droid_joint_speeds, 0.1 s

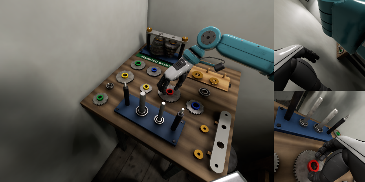R joints 75 60 -64 98 110 -74 -61, 476 -252 30, 0 0 -100, -4 100 0, 40, tips 15 20 124, 24 74 125, 6 74 125. L joints -27 21 118 142 141 -101 -23, 151 361 206, 42 -23 -88, -77 42 -48, 96, tips 15 12 123, 21 -106 124, 4 -106 125. Torso joints 223. Base. Head -16 50. Camera 178 -21 433, 62 -18 -76, -27 -96 0

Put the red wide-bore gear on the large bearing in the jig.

[-0.07, 0.03, -0.01, 0.00, -0.01, 0.05, -0.06, 0.63, 0.001, -0.054, 0.010, 0.000, 0.021, 0.010, 0.000, 0.019, 0.010, 0.00, 0.00, 0.01, 0.00, 0.01, 0.00, 0.00, 0.00, 0.000, 0.000, 0.000, 0.000, 0.000, 0.000, 0.000, 0.000, 0.000, 0.000, 0.000, 0.000, 0.00, 0.00, 0.00]
